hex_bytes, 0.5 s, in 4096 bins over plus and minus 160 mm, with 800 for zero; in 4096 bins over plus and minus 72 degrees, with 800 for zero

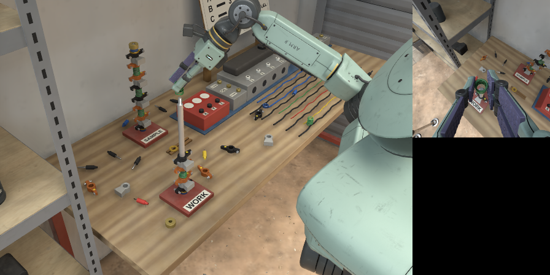R -68 544 944, -64 77 2, 2 0 100, 21. Base. Camera 1674, 0 61 79, 100 0 0

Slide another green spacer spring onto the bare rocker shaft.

7458138E5800800800D85800800800
